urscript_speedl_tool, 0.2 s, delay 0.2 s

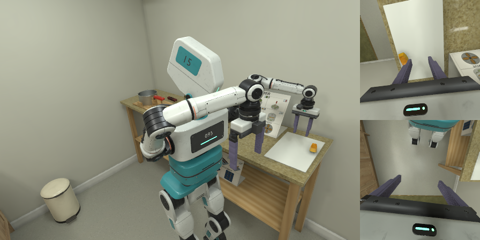R 201 481 602, 0 100 0, 81 0 58, 128. L 674 686 1059, -1 100 0, -69 -1 73, 56. Base. Camera 800, -4 45 89, 100 9 0

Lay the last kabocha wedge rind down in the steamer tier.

speedl(in_tool([0.000, 0.000, 0.000, 0.00, 0.00, 0.00]), a=5) # right
rq_move(0) # right
speedl(in_tool([-0.013, -0.127, 0.085, -0.01, 0.01, -0.29]), a=5) # left
rq_move(143) # left
set_base([0.000, 0.000, 0.00])
